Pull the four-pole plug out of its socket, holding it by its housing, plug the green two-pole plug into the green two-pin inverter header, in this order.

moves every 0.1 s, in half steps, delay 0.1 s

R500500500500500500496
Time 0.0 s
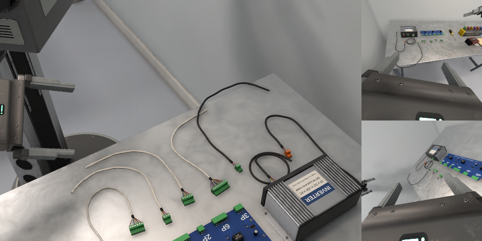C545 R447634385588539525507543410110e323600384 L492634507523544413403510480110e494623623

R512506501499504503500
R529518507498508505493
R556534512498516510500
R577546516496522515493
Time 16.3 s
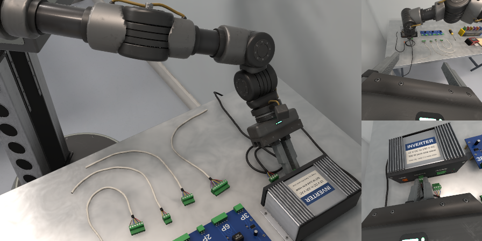C545 R554697403537569438415499448009e477621429 L491634507523544413403510480110e494623623

R510506483
hold
hold
R504502494
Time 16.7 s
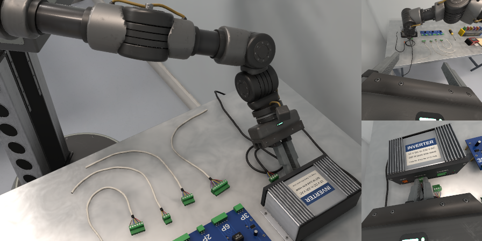C545 R555697402537569438415499448009e477622430 L491634508523544413403510480110e494623623

R502498499
R498498501
R499498503
hold
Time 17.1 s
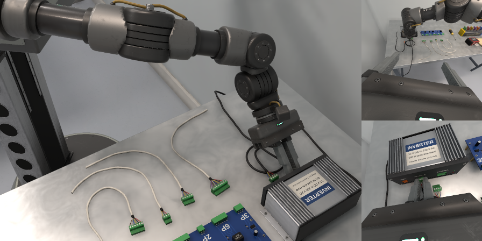C545 R555697402538569438415500448009e477621429 L492634507522544413403510480110e494623623

hold
hold
R499498503500500500517
hold
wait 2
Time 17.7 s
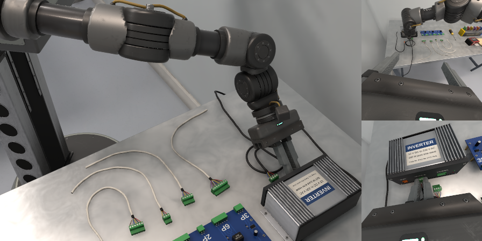C545 R555697402538569438415499448009e477621429 L492634507523544413403510480110e494623623

hold
hold
R496498502
R492488510
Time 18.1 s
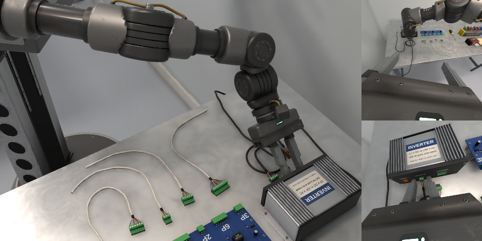C545 R555697403538569438415499448026e477621429 L492634507523544413403510480110e494623623

R486472522500500500504
R483458530
R478446534500500500514
R477434537
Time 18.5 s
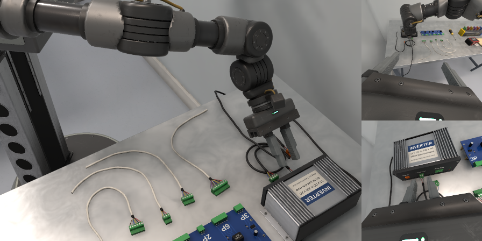C545 R552691407538569438415500448026e477617428 L492634507523544413403510480110e494623623

R479428536500502500519
R483438530e498450510
R487458521e498454516
R493480510
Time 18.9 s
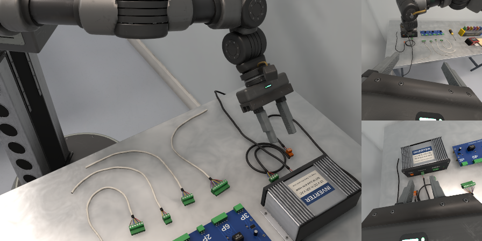C545 R548679414538568438415500448045e476607428 L492634507523544413403510480110e494623623

hold
R499500498
hold
hold
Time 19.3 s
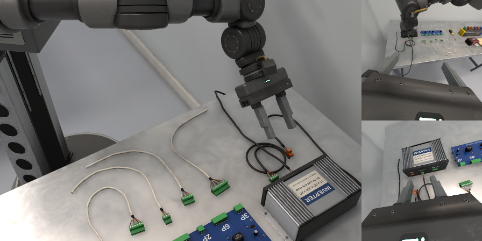C545 R547677414537569438414500448045e476603429 L492634507523544413403510480110e494623623

hold
hold
hold
hold
hold
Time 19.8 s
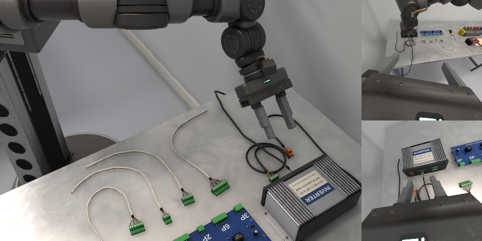C545 R547677414537569438414500448045e476603429 L492634507523544413403510480110e494623623

hold
hold
hold
hold
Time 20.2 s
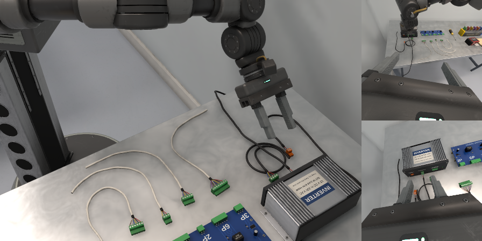C545 R547677414537569438414500448045e476603429 L492634507523544413403510480110e494623623

done
